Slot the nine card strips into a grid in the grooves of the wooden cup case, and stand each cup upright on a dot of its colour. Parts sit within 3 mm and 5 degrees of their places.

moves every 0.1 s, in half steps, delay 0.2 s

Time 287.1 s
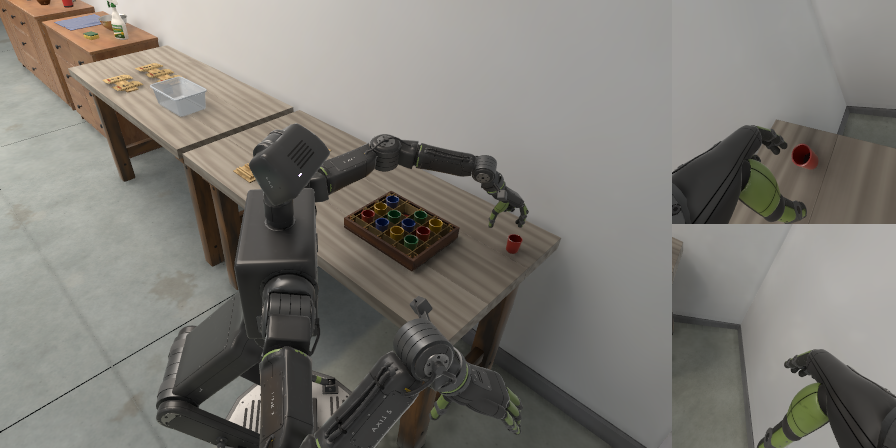C538 R554680355501600500600499505096t515488623i521606624m504606625r487607622l472604602e481682325 L634728542499600500401499483077t515499624i524407626m506408625r490460566l478461560e536674556

L505510502
hold
hold
hold
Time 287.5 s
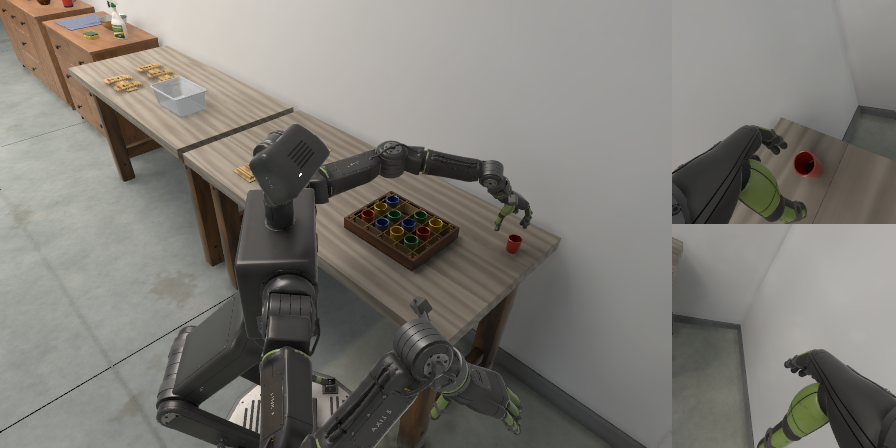C538 R554680355501600500600499505096t515488623i521606624m504606625r487607622l472604602e481682325 L637731542499600500403499477077t515499624i524407626m506408625r490460566l478461560e538676552

hold
hold
L497496503
hold
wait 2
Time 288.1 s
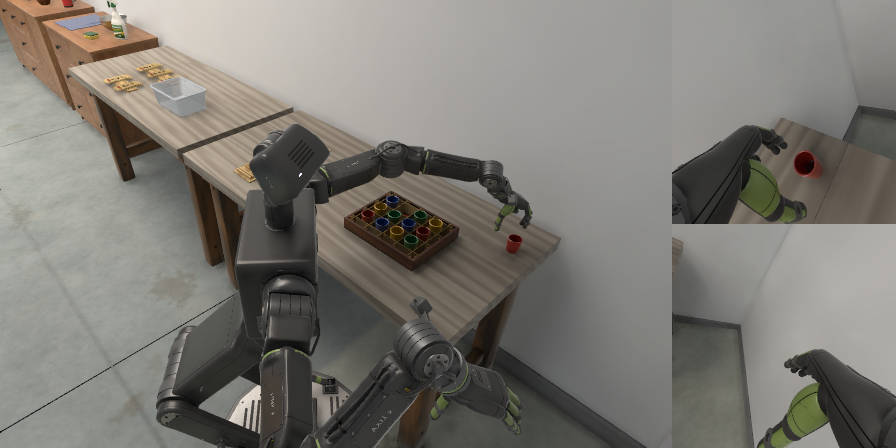C538 R554680355501600500600499505096t515488623i521606624m504606625r487607622l472604602e481682325 L637731543500600500403500477077t515499624i524407626m506408625r490460566l478461560e538676553

L506500494
L516502486
L519502482
L517502483
L509500490501500497500
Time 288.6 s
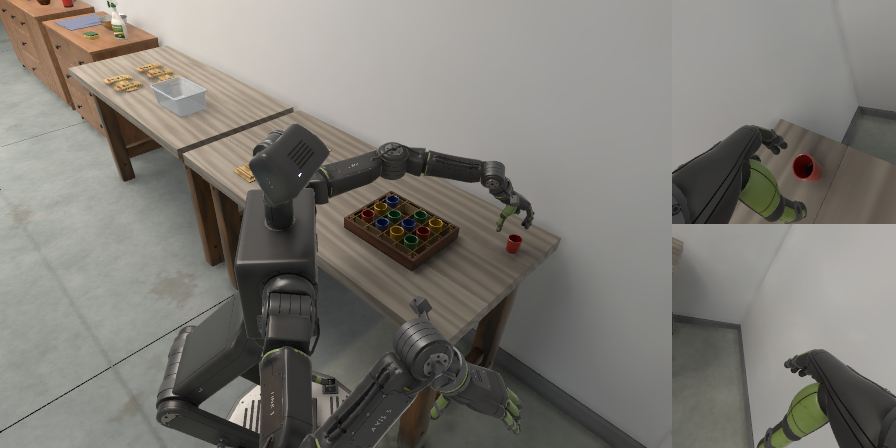C538 R554680355501600500600499505096t515488623i521606624m504606625r487607622l472604602e481682325 L639731540500600500403499477077t515499624i524407626m506408625r490460566l478461560e541677548

hold
hold
hold
L499506503t500494500i500505500m500506500
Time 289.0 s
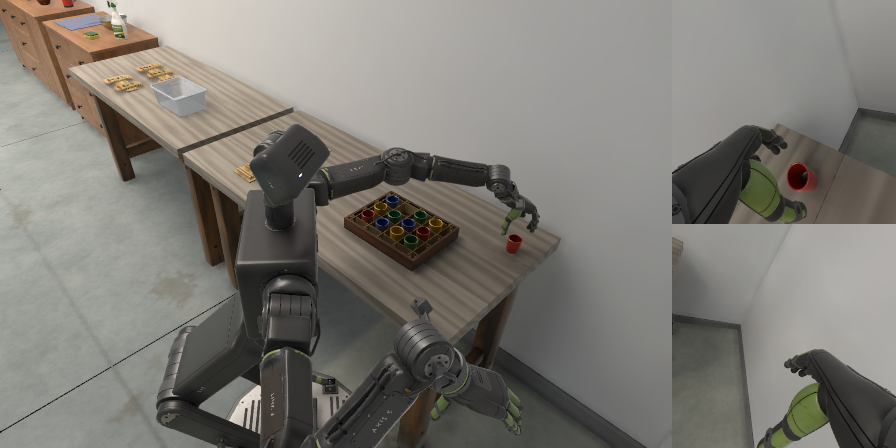C538 R554680355501600500600499505096t515488623i521606624m504606625r487607622l472604602e481682325 L641732538500600500403500477077t515499624i524407626m506408625r490460566l478461560e541677546

L499516503t500488500i500511500m500512500
L499530503t500488500m500512500
L499536503498500501500t500489500i500510500m500512500
L498532501t500490500i500511500m500512500
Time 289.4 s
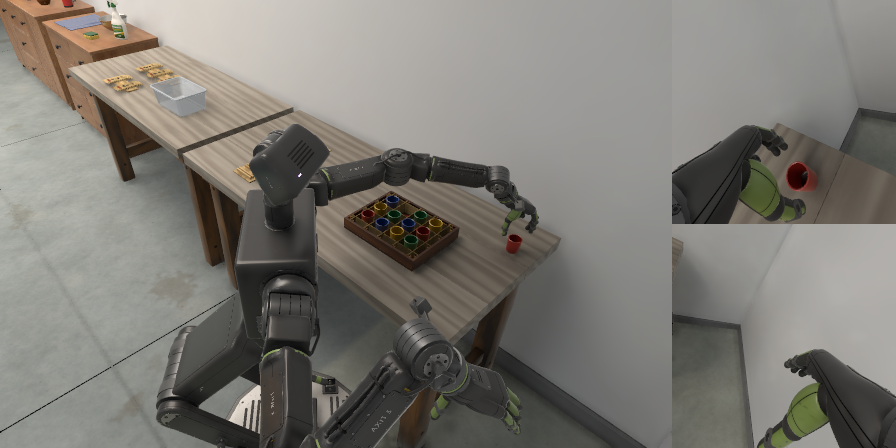C538 R554680355501600500600499505096t515488623i521606624m504606625r487607622l472604602e481682325 L641734539501600500403501477061t515491624i524415626m506416625r490460566l478461560e542679545

L498522501500500500500t500491500i500512500m500505500
L498510501t500493500i500506500m500505500
Lt500501500m500501500
Lt501497499i499502499m500503499r500500499l501500499
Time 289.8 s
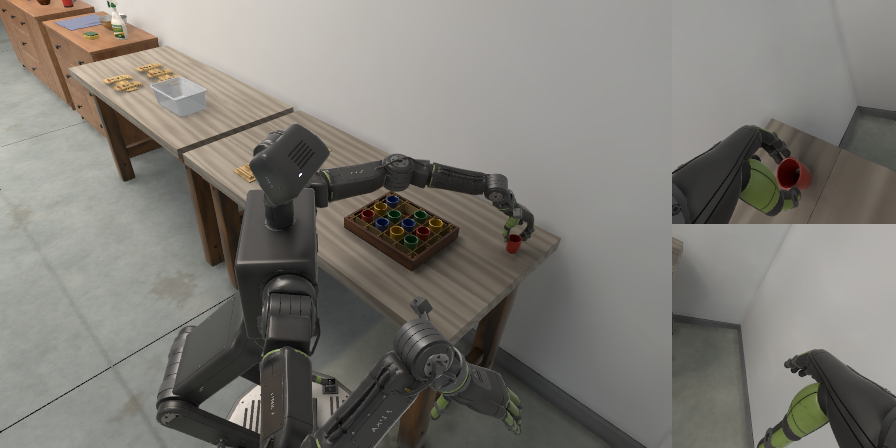C538 R554680355501600500600499505096t515488623i521606624m504606625r487607622l472604602e481682325 L641741539500600500403500477039t515481625i524427626m506427625r490460566l478461560e542682544

Lt501495499i499504499m500503499r500500497l501500497
Lt501492499i500505499m500505499
Lr500500497l501500497
Lr500500497l501500497
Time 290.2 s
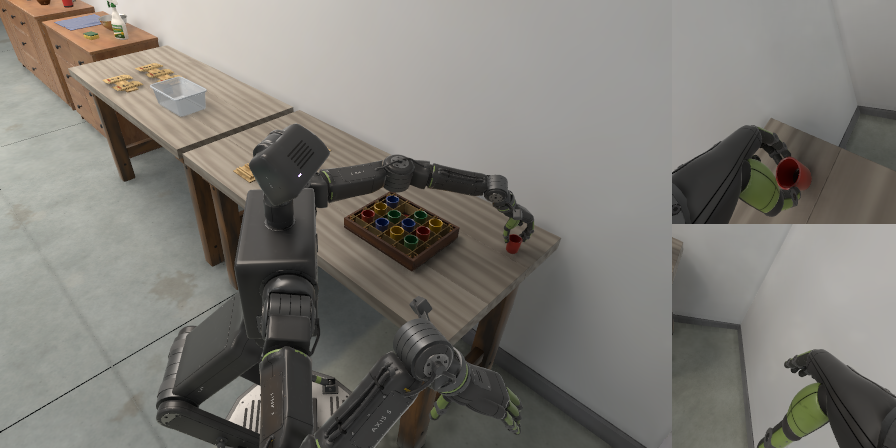C538 R554680355501600500600499505096t515488623i521606624m504606625r487607622l472604602e481682325 L642741539500600500403500477038t515481624i523427625m506428625r490460564l479461558e542683544

L496490501m500503499
L496478501r500500497l500500498
L499456503
L498440501
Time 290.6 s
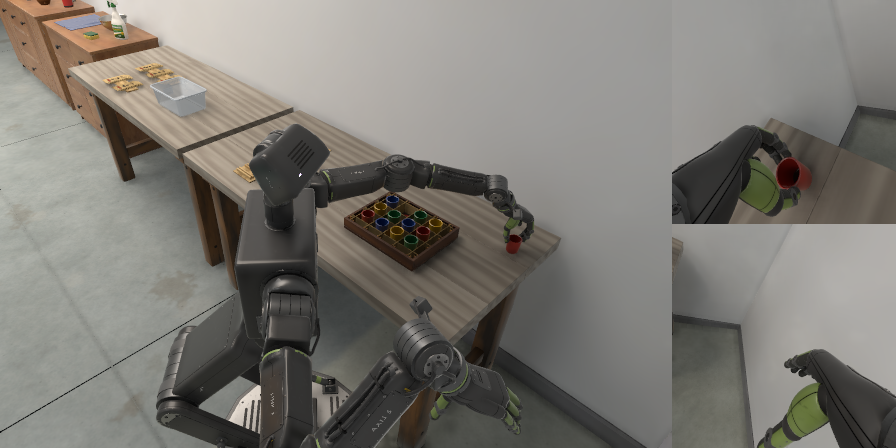C538 R554680355501600500600499505096t515488623i521606624m504606625r487607622l472604602e481682325 L641740539500600500403500477037t515481624i524428625m506429625r490460561l480461555e542682545

L496432501r499499499l500499499e502462499
L496436501
L499452503
L499470503r500499499l500499499
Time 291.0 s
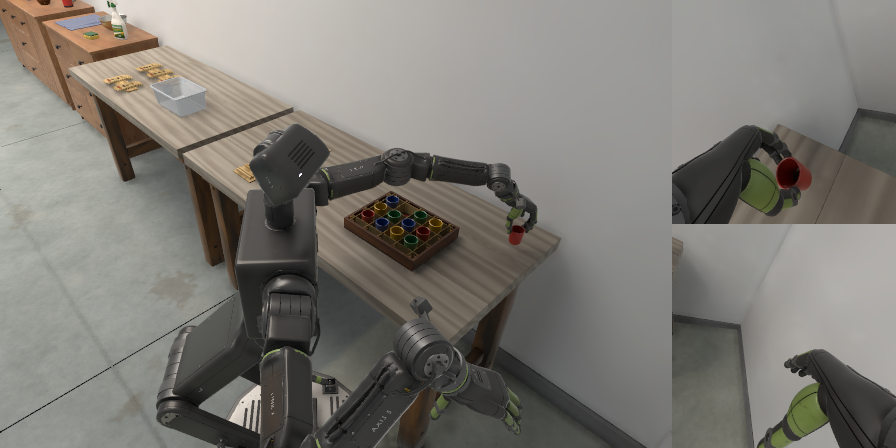C538 R554680355501600500600499505096t515488623i521606624m504606625r487607622l472604602e481682325 L641727539500600500403500477037t515481624i524428625m506429625r490460559l479461553e542674545

L498484501
hold
hold
hold
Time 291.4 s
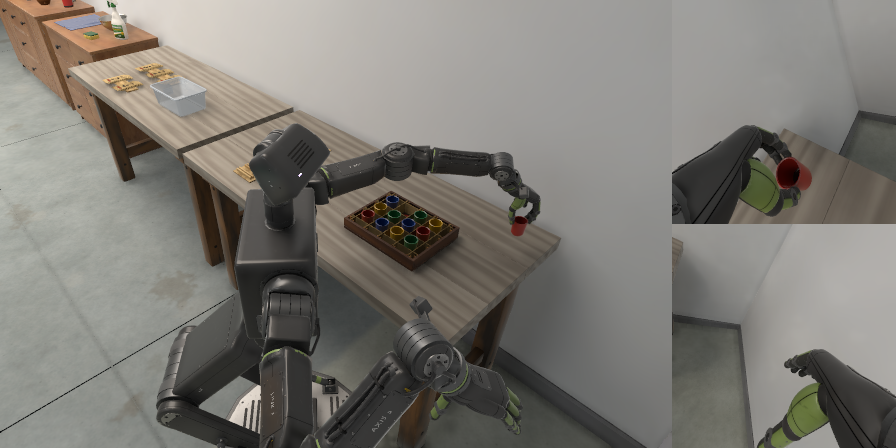C538 R554680355501600500600499505096t515488623i521606624m504606625r487607622l472604602e481682325 L642722539500600500403500477037t515481624i524428625m506429625r490459558l478459552e542673545

L488496507
L473494514500502500500
L453492528500504500500
L433490537500504500500
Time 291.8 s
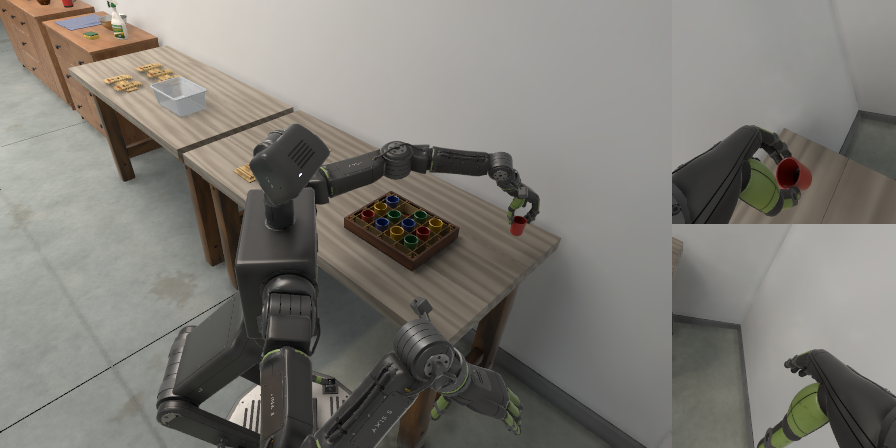C538 R554680355501600500600499505096t515488623i521606624m504606625r487607622l472604602e481682325 L639722540500600500402500478037t515481624i524428625m506429625r490459558l478459552e540672549

L416488545498506501500e429480592
L406486547498506501500
L403488548498506501500
L403488548500508500500
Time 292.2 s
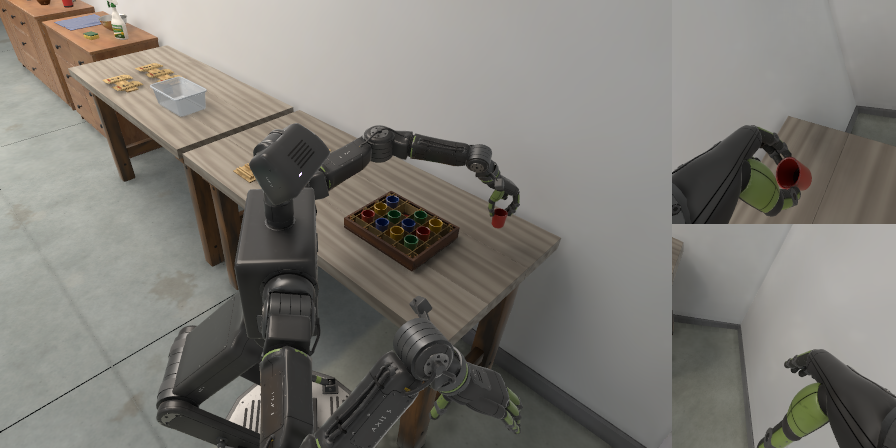C538 R554680355501600500600499505096t515488623i521606624m504606625r487607622l472604602e481682325 L622719549500600500402500482037t515481624i524428625m506429625r490459558l478459552e525668569

L403490548501510502500
L403492548499510503500
L403494548499508503500
L403496548498510501500
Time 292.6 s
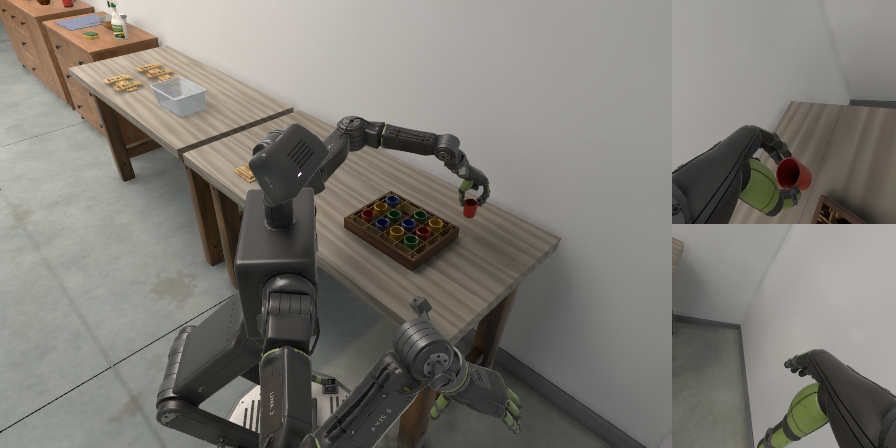C538 R554680355501600500600499505096t515488623i521606624m504606625r487607622l472604602e481682325 L602718559500600500401500488037t515481624i524428625m506429625r490459558l478459552e505670584

L404500546500510500500
L404504546501510502500
L403506544499512503500
L405510543498512501500
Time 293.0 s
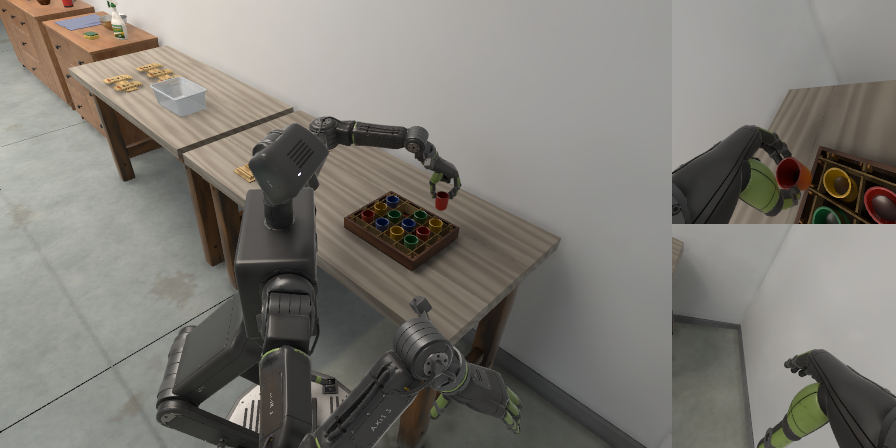C538 R554680355501600500600499505096t515488623i521606624m504606625r487607622l472604602e481682325 L581718570500600500400500495037t515481624i524428625m506429625r490459558l478459552e483676592

L416516539500512500500
L431520532501510502500
L459524517
L486524507
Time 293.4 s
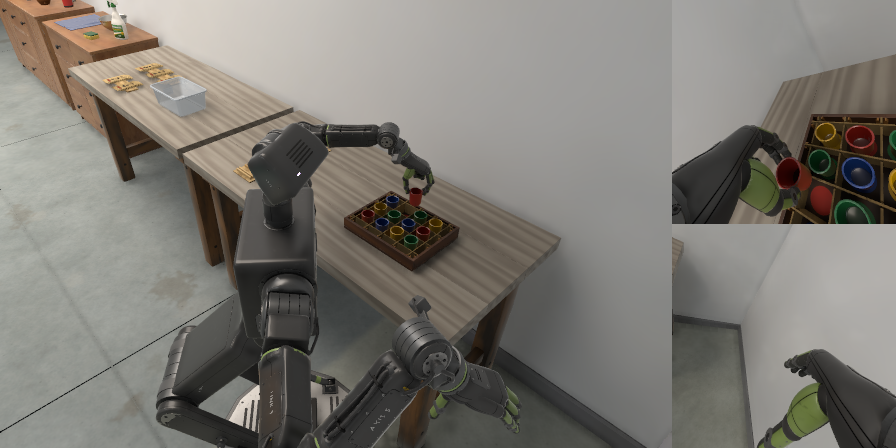C538 R554680355501600500600499505096t515488623i521606624m504606625r487607622l472604602e481682325 L562721578500600500400500503037t515481624i524428625m506429625r490459558l478459552e464681593

L499514503
L500504500
hold
hold
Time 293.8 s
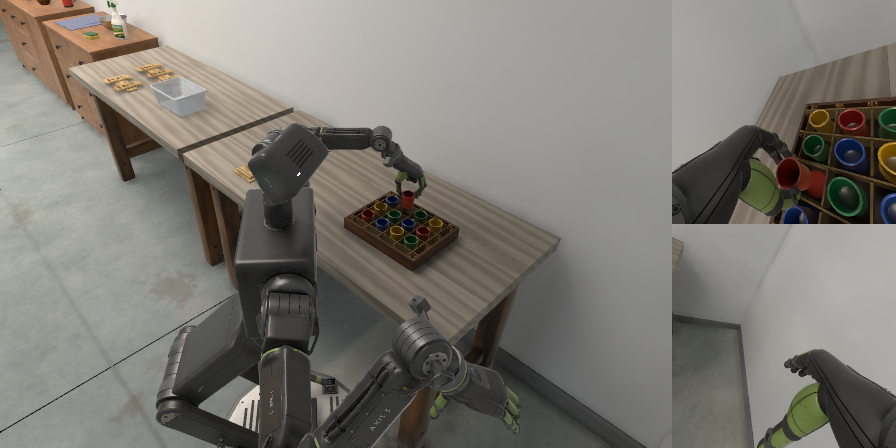C538 R554680355501600500600499505096t515488623i521606624m504606625r487607622l472604602e481682325 L560725579500600500400500504037t515481624i524428625m506429625r490459558l478459552e461682593

hold
hold
L502500499
L504500499
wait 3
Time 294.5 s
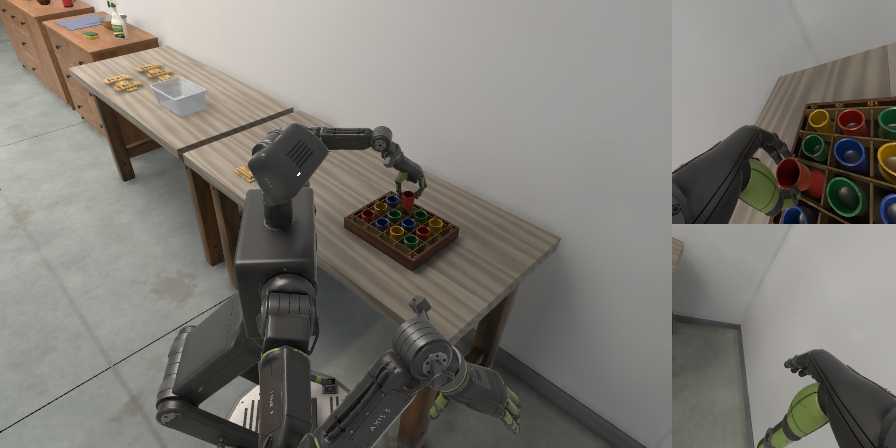C538 R554680355501600500600499505096t515488623i521606624m504606625r487607622l472604602e481682325 L560725579500600500400500504037t515481624i524428625m506429625r490459558l478459552e462682593

L499506498
L497514497
L497526497
L497534497501502502500
Re498500501 L497538497e500508500
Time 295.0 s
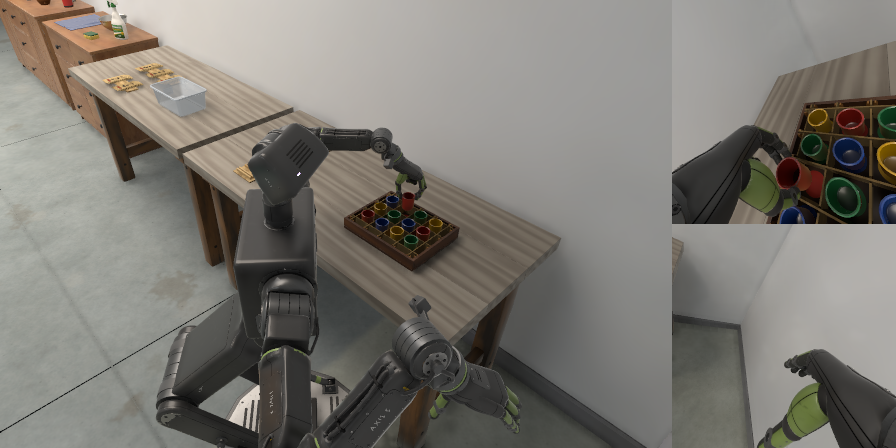C538 R554680355501600500600499505096t515488623i521606624m504606625r487607622l472604602e481682325 L560727579500600500400500504037t515481624i524428625m506429625r490459558l478459552e461682593

L500536500500500500500
L500526500
L500518500
L500510500
